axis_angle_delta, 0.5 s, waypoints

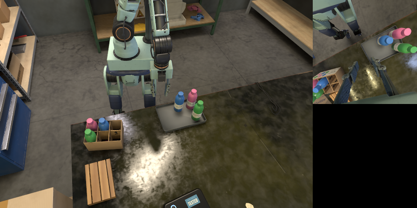R 297 171 1025, 0 1 -100, -1 100 1, 48. Base. Camera 909 104 1747, -60 5 -80, 6 100 2

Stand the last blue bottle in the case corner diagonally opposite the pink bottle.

position: -4.4 11.8 -2.8; rotation: 0.18 0.98 0.04 0.5
base: 0.0 0.0 0.0
